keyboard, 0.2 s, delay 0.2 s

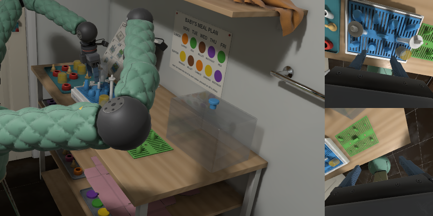R -44 485 1225, 0 100 0, 31 0 -95, 110. L -248 637 1627, 14 99 8, 51 -1 -86, 68. Camera 798, 4 42 90, 99 -10 0

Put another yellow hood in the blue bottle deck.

L> a28 f4 w37 k1 j1
